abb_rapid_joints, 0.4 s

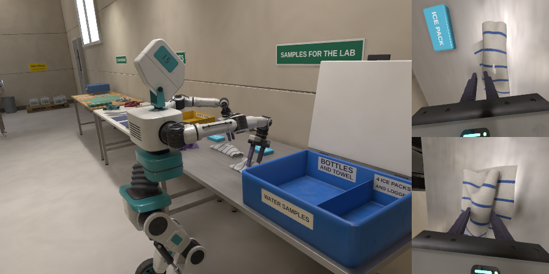R joints 93 13 -113 42 -61 97 -63, 533 -177 36, -37 1 -93, 93 -2 -37, 57. L joints 100 21 -107 57 -80 76 -57, 648 186 91, 17 0 -98, -98 2 -17, 20. Torso joints 299. Base. Camera -485 -1424 687, 48 83 -28, 85 -52 -7
T_ROB_R: MoveAbsJ [93.0,12.9,-112.6,41.7,-61.3,97.5,-62.8], vmax, fine, tool0;
T_ROB_R: g_MoveTo 57.1;
T_ROB_L: MoveAbsJ [100.1,21.1,-106.8,56.6,-80.4,76.0,-56.9], vmax, fine, tool0;
T_ROB_L: g_MoveTo 19.8;
Set_torso [299.2];
Set_base [0.0,0.0,0.0];

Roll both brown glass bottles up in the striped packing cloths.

T_ROB_R: MoveAbsJ [92.9,12.8,-112.6,41.6,-61.3,97.4,-62.9], vmax, fine, tool0;
T_ROB_R: g_MoveTo 68.1;
T_ROB_L: MoveAbsJ [100.9,23.7,-107.3,62.5,-81.7,74.5,-53.5], vmax, fine, tool0;
